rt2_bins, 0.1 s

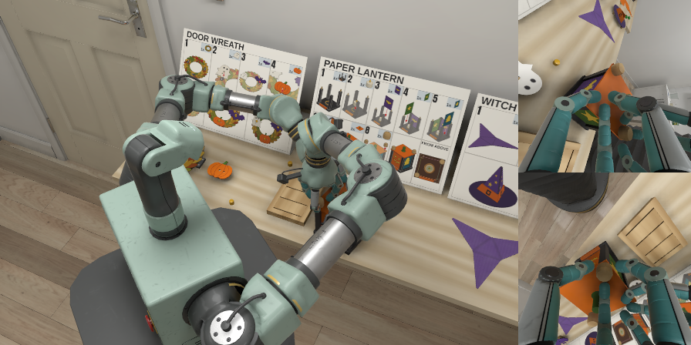R 422 155 144, 0 0 -100, 67 74 0, 37, tips 0 -26 146, 23 14 146, -23 13 146. L 506 186 142, 25 -82 -52, 15 -50 85, 13, tips 0 15 147, 13 -7 147, -12 -7 147. Base. Camera -61 -661 1312, 25 62 -74, 89 -46 -8

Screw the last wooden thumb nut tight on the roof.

0 128 128 127 128 128 128 191 128 129 128 128 128 128 129 127 128 128 128 128 128 128 128 214 128 128 128 128 128 128 128 128 128 128 128 128
